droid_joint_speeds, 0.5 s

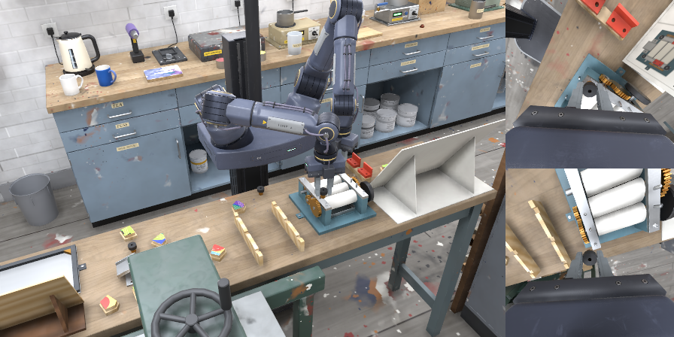R joints 3 64 52 74 -63 82 -111, 539 -13 151, 0 0 -100, 23 97 0, 26. L joints -25 30 -14 119 -21 38 149, 383 140 116, 0 0 -100, 87 50 0, 24. Torso joints 584. Base. Camera 1437 -578 964, -77 29 -57, 38 92 -5

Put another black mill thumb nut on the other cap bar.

[-0.05, 0.05, -0.01, -0.06, -0.01, 0.00, 0.00, 1.00, 0.00, 0.00, 0.00, 0.00, 0.00, 0.00, 0.00, 1.00, 0.001, 0.000, 0.000, 0.000]
